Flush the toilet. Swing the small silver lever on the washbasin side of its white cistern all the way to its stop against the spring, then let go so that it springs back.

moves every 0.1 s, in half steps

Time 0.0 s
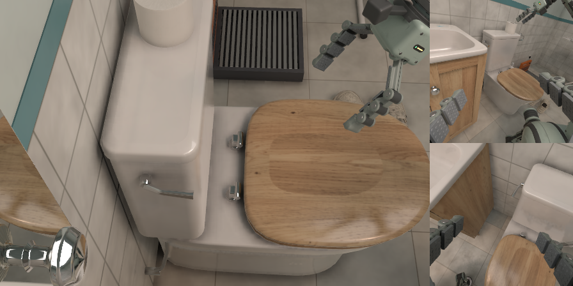C557 R538656369441577477477510597116e621643444 L615667244439527575563458566116e715707211

R500500500500500500460
R488510495500504500460
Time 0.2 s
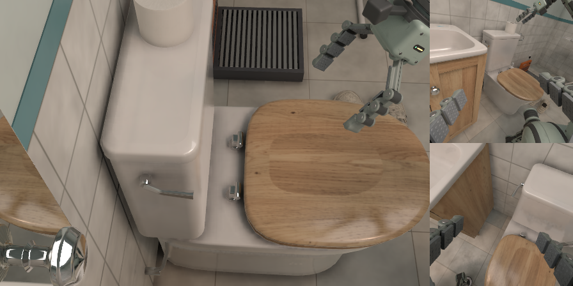C557 R538656369441577478477510597116e621643444 L615667244439527575563458566116e715707211

R472526490502512501460
R454542480504520501500
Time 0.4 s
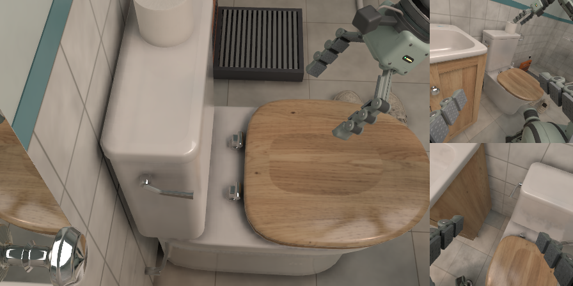C557 R534659367440578482483510598116e619642443 L615667244439527575563458566116e715707211

R442554472506526502500
R432562469507530504500
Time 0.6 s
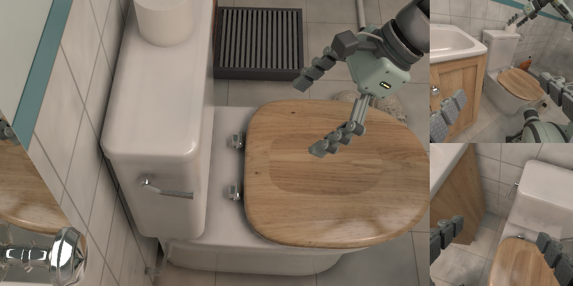C557 R527666364438578490493507600116e611642440 L615667244439527575563458566116e715707211

R429566466506532505500
R426568466505532504500
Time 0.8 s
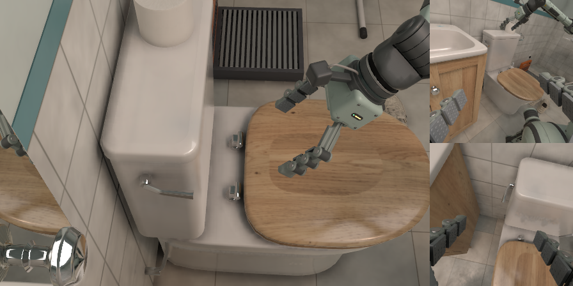C557 R519673361436577500505505600104e600644435 L615667244439527575563458566116e715707211

R427568469505532504460
R430566475506532505460
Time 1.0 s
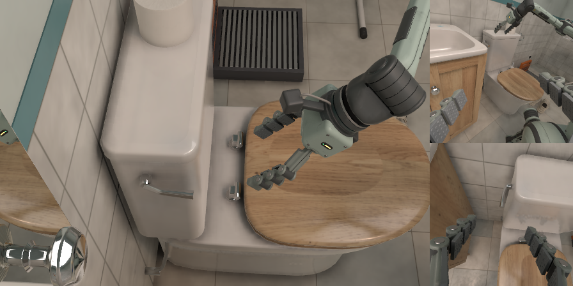C557 R513679358436577506514503599084e590649428 L615667244439527575563458566116e715707211

R437562481506530505460
R448552487505524504460
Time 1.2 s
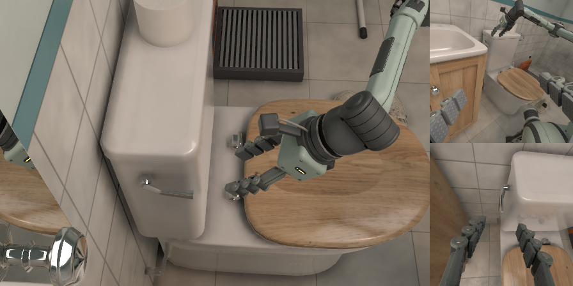C557 R504687356437575517528501596048e582655421 L615667244439527575563458566116e715707211

R460542492503518503460
R476526498503512503460
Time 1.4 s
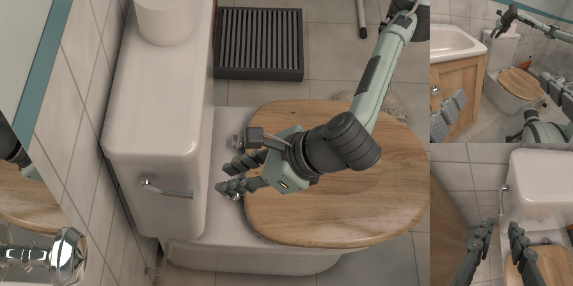C557 R500691355438575522533500594019e578659416 L615667244439527575563458566116e715707211

R489510501
hold
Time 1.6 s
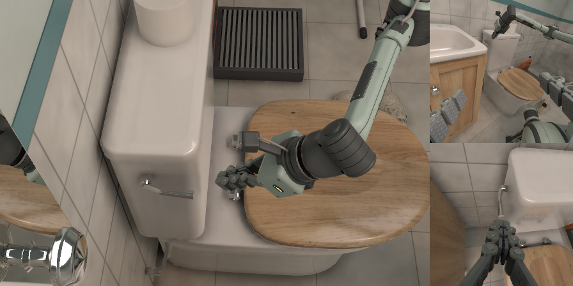C557 R500692355437574523534500594000e577661415 L615667244439527575563458566116e715707211

hold
R496504502
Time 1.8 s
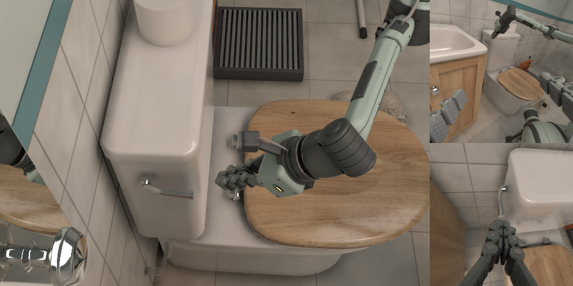C557 R499692355437574523534500594000e577661415 L615667244439527575563458566116e715707211

R477518509
R453536518
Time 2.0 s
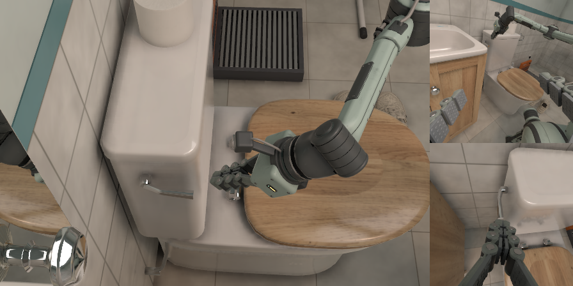C557 R496694357437574523534500594000e577661415 L615667244439527575563458566116e715707211

R434552522
R427558524
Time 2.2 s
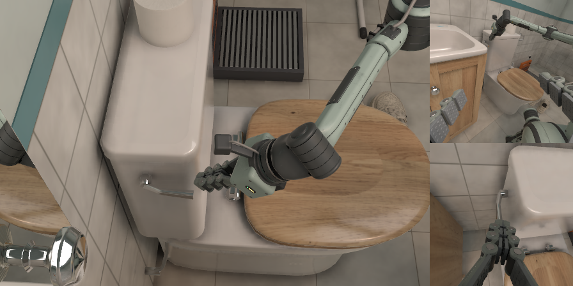C557 R488701359438575523535500594000e577662414 L615667244439527575563458566116e715707211

R441560521
R459556515
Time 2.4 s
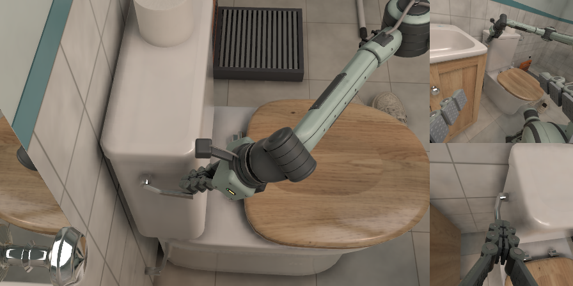C557 R482707362438575523535500594000e576664413 L615667244439527575563458566116e715707211

R479544506
R493532502
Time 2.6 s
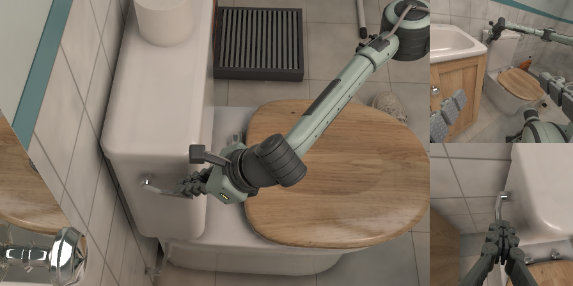C557 R481711362437574523534500594000e575666412 L615667244439527575563458566116e715707211

R497530500e500498500
R496538502
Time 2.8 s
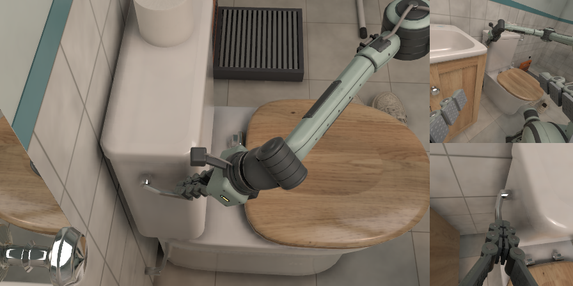C557 R480713362437574523534500594000e575665412 L615667244439527575563458566116e715707211

R492544501
R489542501
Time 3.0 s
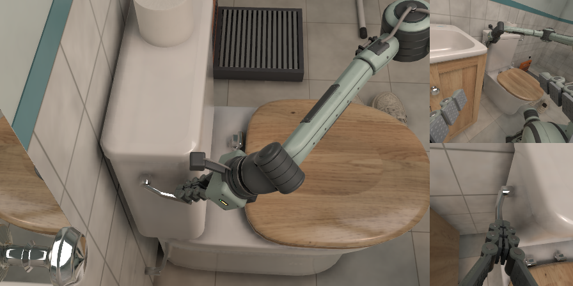C557 R480716362437574523534500594000e575666411 L615667244439527575563458566116e715707211

R486540501
R485538503
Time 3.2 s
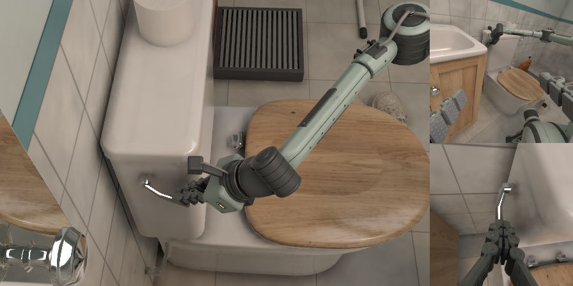C557 R479720362437574523534500594000e575667411 L615667244439527575563458566116e715707211

R483534504
R483530504
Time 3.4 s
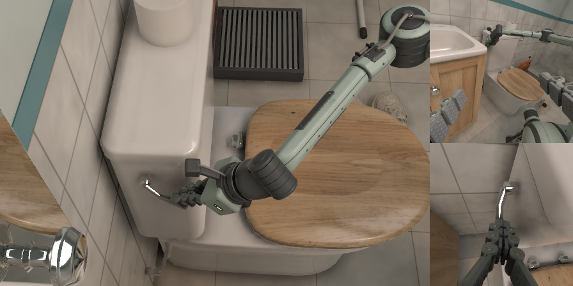C557 R478721362437574523534500594000e574668410 L615667244439526575563458566116e715707211

R485528506
R483532504
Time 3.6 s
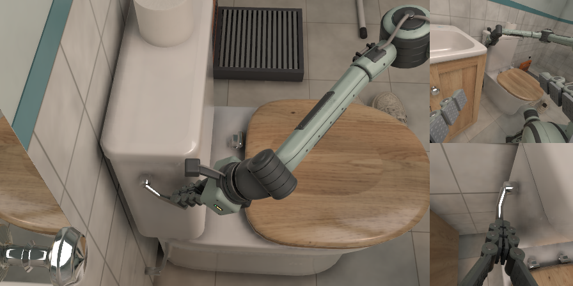C557 R478721362437574523534500594000e574668410 L616667244439526575563459566116e715707211

R482532506
hold
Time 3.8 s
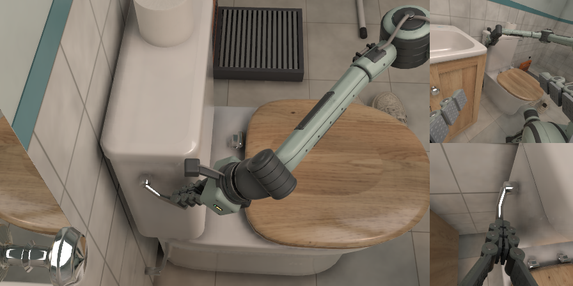C557 R478721362437575523534500594000e574668409 L616667244439526575563459566116e715707211

hold
hold
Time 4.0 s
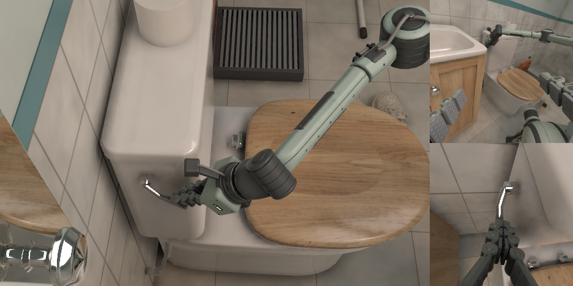C557 R478721362437575523534500594000e574668409 L616667244439526575563459566116e715707211

R492508504
R504482501
